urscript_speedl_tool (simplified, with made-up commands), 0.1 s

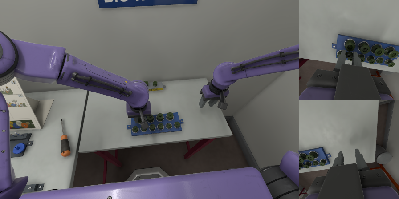R 272 544 332, 0 100 0, 99 0 11, 38. L -44 571 263, -1 100 0, 99 1 11, 24. Base. Head -6 57. Camera 636, 0 84 55, 100 0 0

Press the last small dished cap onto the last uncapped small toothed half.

right: speedl(in_tool([0.000, 0.000, 0.000, 0.00, 0.00, 0.00]), a=5)
right: rq_move(152)
left: speedl(in_tool([-0.050, 0.239, 0.006, 0.00, 0.00, 0.00]), a=5)
left: rq_move(255)
set_base([0.000, 0.000, 0.00])
set_head([0.00, 0.00])
